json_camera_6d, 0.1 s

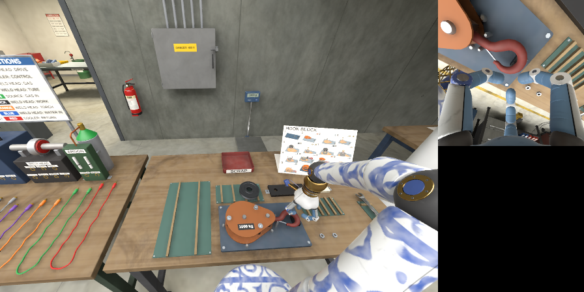R 343 289 690, 0 80 60, 99 -8 10, 26, tips 0 -21 133, 18 11 133, -18 10 133. Base. Camera 744, 0 -80 -60
{"arm": {"position": [0.343, 0.289, 0.690], "rotation": [-0.133, -0.598, 0.790, 0.991, -0.082, 0.105], "gripper": 0.026, "thumb": [0.000, -0.021, 0.133], "index": [0.018, 0.011, 0.133], "middle": [-0.018, 0.010, 0.133]}, "base": [0.000, 0.000, 0.000]}

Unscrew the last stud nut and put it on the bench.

{"arm": {"position": [0.291, 0.281, 0.702], "rotation": [0.209, -0.590, 0.780, 0.978, 0.130, -0.164], "gripper": 0.026, "thumb": [0.000, -0.021, 0.133], "index": [0.018, 0.011, 0.133], "middle": [-0.018, 0.010, 0.133]}, "base": [0.000, 0.000, 0.000]}
